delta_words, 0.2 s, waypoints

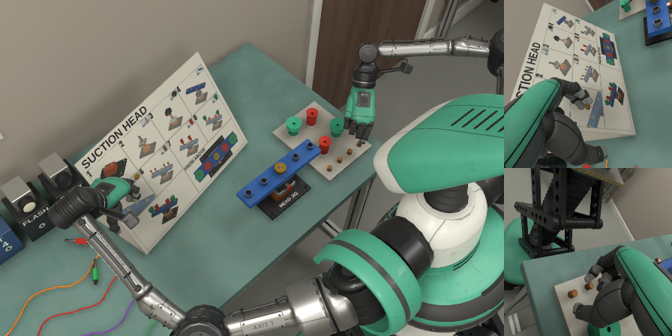R 287 1189 913, 0 100 0, -11 0 -99, 20, tips 15 22 125, 16 71 125, 6 43 74, -10 40 66, -22 39 60. L -280 1047 588, 0 100 1, -29 0 -96, 65, tips 15 -7 125, 24 -87 126, 7 -87 125, -10 -41 66, -21 -39 59. Base. Camera 2099, 0 83 56, 100 1 0

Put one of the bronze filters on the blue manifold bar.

R down 2 near 1 close 7t500506500i500496500m500500500r500500500l501500500 L right 0 open 1t500500500i500500500m500500500l500500500
